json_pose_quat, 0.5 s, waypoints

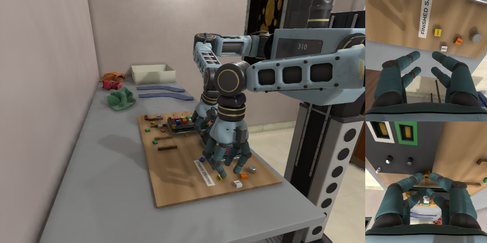R 422 -61 61, 4 -37 -93, 99 10 0, 10, tips 18 -12 131, 19 14 131, -19 5 130, -19 -6 130. L 472 233 92, 0 0 -100, -99 -16 0, 22, tips 19 19 131, 19 -19 131, -19 -19 131, -19 19 131. Base. Camera 693 629 403, -25 -89 -39, -96 27 0
{"right": {"position": [0.422, -0.061, 0.061], "rotation": [0.139, 0.658, 0.729, -0.127], "gripper": 0.010, "thumb": [0.018, -0.012, 0.131], "index": [0.019, 0.014, 0.131], "middle": [-0.019, 0.005, 0.130], "ring": [-0.019, -0.006, 0.130]}, "left": {"position": [0.472, 0.233, 0.092], "rotation": [0.001, -0.761, 0.649, -0.001], "gripper": 0.022, "thumb": [0.019, 0.019, 0.131], "index": [0.019, -0.019, 0.131], "middle": [-0.019, -0.019, 0.131], "ring": [-0.019, 0.019, 0.131]}, "base": [0.000, 0.000, 0.000]}

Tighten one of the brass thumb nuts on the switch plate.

{"right": {"position": [0.405, -0.051, 0.061], "rotation": [0.037, 0.965, 0.185, -0.183], "gripper": 0.000, "thumb": [0.018, -0.005, 0.127], "index": [0.019, 0.001, 0.126], "middle": [-0.019, -0.007, 0.124], "ring": [-0.019, 0.005, 0.125]}, "left": {"gripper": 0.021, "ring": [-0.019, 0.018, 0.131]}}
